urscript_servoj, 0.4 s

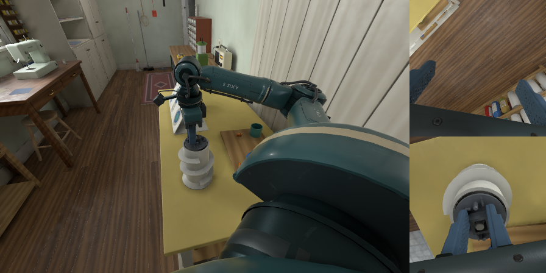R joints 65 74 -54 113 -91 103 -17, 391 -362 1007, 0 1 -100, 81 -59 0, 24. L joints 156 8 -130 64 -24 105 -140, 408 81 1344, 0 0 -100, 0 100 0, 110. Torso joints 402. Base. Head -50 38. Camera 85 -66 1342, 51 -60 -62, -76 -64 0
servoj([1.1366, 1.2966, -0.9423, 1.9779, -1.5877, 1.8004, -0.3008]) # right
rq_move(199) # right
servoj([2.7310, 0.1414, -2.2644, 1.1088, -0.4155, 1.8384, -2.4434]) # left
rq_move(0) # left
set_torso([0.402])
set_base([0.000, 0.000, 0.0000])
set_head([-0.8705, 0.6632])

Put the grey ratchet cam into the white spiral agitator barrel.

servoj([1.1061, 1.3031, -0.9560, 1.9837, -1.6088, 1.7614, -0.3043]) # right
rq_move(214) # right
set_base([0.000, 0.000, -0.0001])
set_head([-0.8685, 0.6628])
